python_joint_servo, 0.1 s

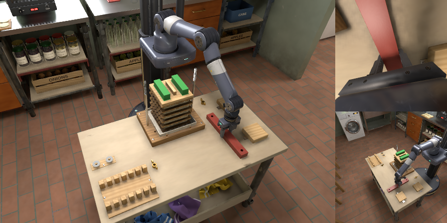R joints -8 87 40 0 53 6, 668 90 20, 0 0 -100, -3 100 0, 44. Torso joints 583. Base. Camera 1336 -583 1055, -64 31 -70, 42 91 1
arm.servo_j([-0.145, 1.514, 0.696, 0.002, 0.931, 0.112])
arm.gripper.move(0.044)
torso.move(0.583)
base.move(0.000, 0.000, 0.000)

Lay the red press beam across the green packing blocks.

arm.servo_j([-0.144, 1.488, 0.709, 0.002, 0.946, 0.120])
arm.gripper.move(0.034)
